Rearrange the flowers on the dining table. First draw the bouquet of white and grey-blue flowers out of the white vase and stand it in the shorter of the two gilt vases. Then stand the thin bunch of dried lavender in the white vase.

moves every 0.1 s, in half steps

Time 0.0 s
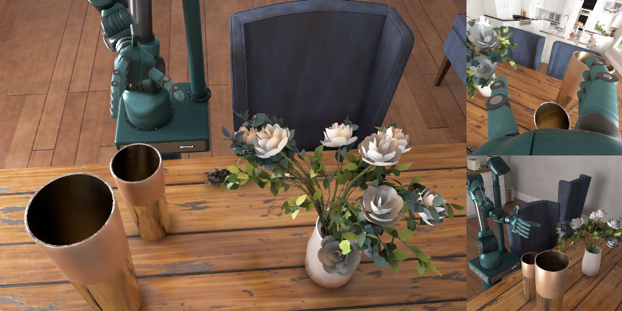C551 R447673434536511407410479463126t500424645i535574647m512574647r488574647l465574647

hold
R504502499503498500500
R512508499507496502500
R528520501515490504500
R545534504524484505500
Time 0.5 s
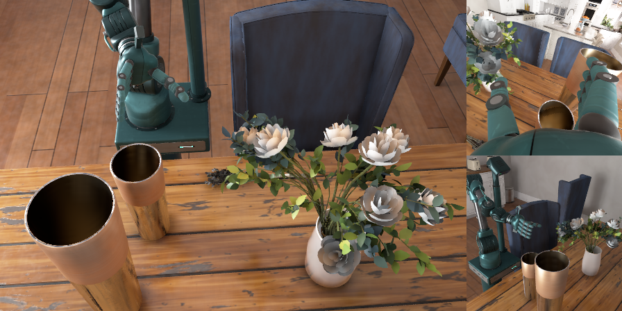C551 R450676434540518410412480457126t500424645i535574647m512574647r488574647l465574647

R560550510529480506500
R571564519536478508500
R579576529540476507500
R579582536540476507500
R580588541539476509500
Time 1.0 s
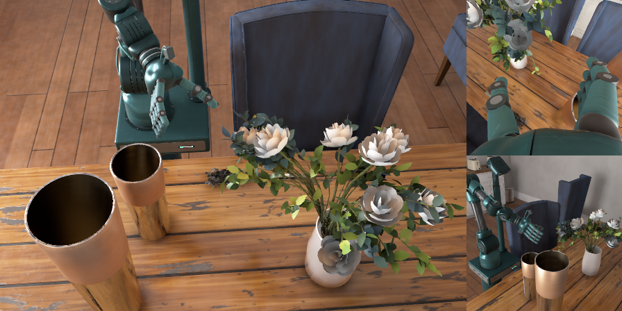C551 R469694440553546429423492437126t500424645i535574647m512574647r488574647l465574647

R578588545536478508500
R577590547535480507500
R576590549533480508500
R578590545530482507500
R580590541528482507500
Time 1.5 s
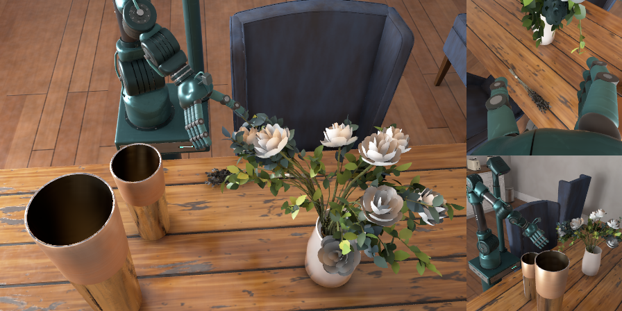C551 R488717452559566454434506425126t500424645i535574647m512574647r488574647l465574647

R583590538524486505500
R586588536520488503500
R590588528514490502500
R594586520508492501500
R596578509502498499500
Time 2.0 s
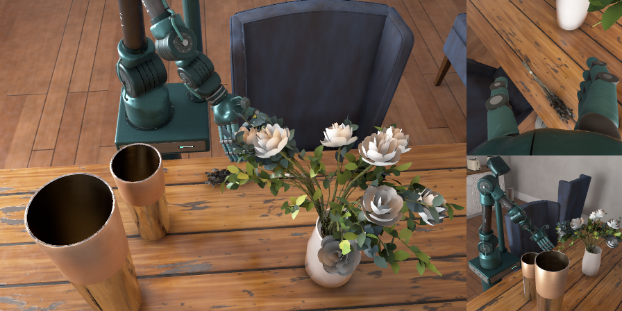C551 R511739459561573468441515421126t500424645i535574647m512574647r488574647l465574647

R599570496493504498500
R598554477486512495500
R597538460481516491500
R590516446477522489500
R581500438476524491500
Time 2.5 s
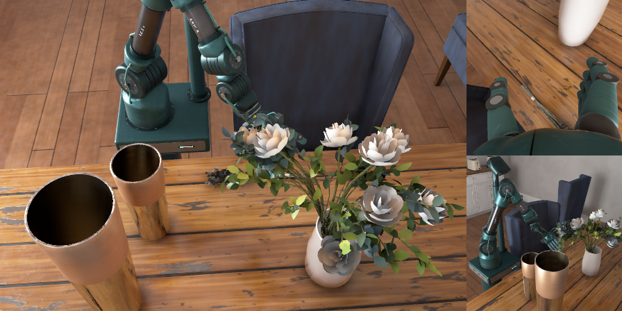C551 R534749451560565452432508427126t500424645i535574647m512574647r488574647l465574647

R570488430474528489500
R557480423473530487500
R547472418472532486500
R540464413471532484500
R530462416471532484500
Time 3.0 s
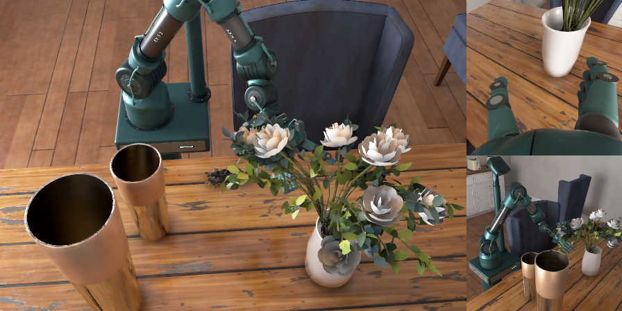C551 R547744432550546427417502444126t500424645i535574647m512574647r488574647l465574647

R519462424474530485500
R512468442478524487500
R506476458484518489500
R502484476491510494500
hold
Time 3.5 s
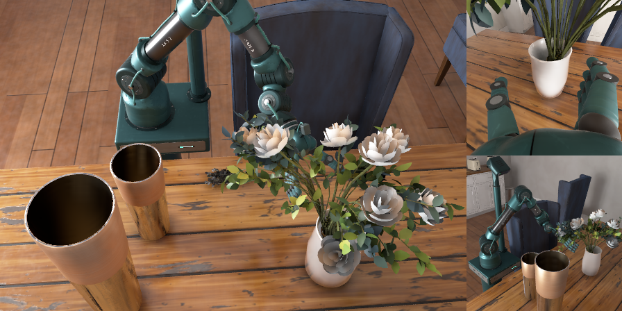C551 R550737421542531415410503457126t500424645i535574647m512574647r488574647l465574647

R498498497497502500500
R499500498
hold
hold
R499500498
R496500495498502497500
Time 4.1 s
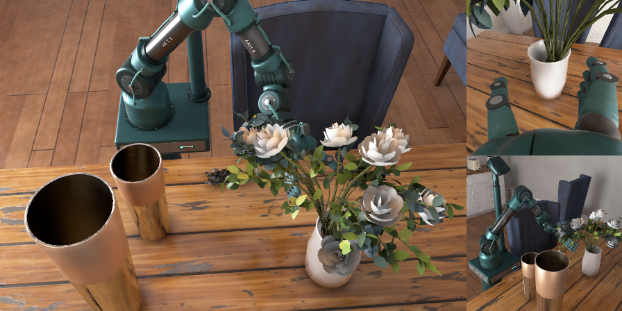C551 R549737421541530414410503457126t500424645i535574647m512574647r488574647l465574647

R493498488494506495500
R492494476488512491500
R491488464484516489500
R494478455480518487500
R498470447479520485500
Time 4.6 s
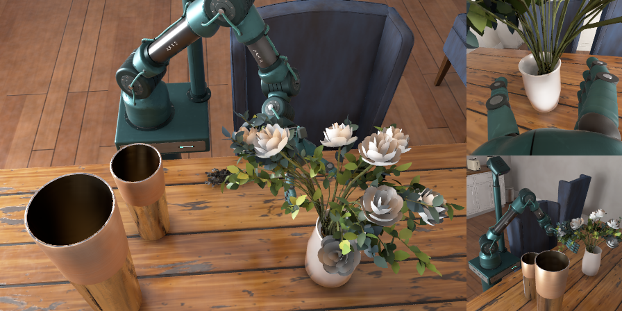C551 R547734412533517407406506467126t500424645i535574647m512574647r488574647l465574647

R503468443482520489500
R507472445486516491500
R509480451491512494500
R510488456495508496500
R509498461
